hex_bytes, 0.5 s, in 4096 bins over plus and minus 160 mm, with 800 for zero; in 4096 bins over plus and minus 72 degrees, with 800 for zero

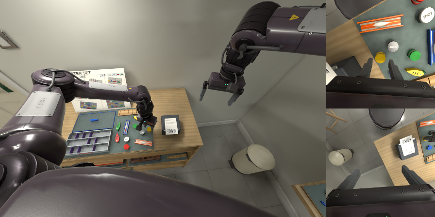R 227 366 323, 0 100 0, -97 0 23, 110. L -94 651 342, 0 100 0, -92 0 40, 41. Base. Camera 1553, 0 80 60, 100 0 0

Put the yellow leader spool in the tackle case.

8008008008008008000008077F991C801805801ADF800800800
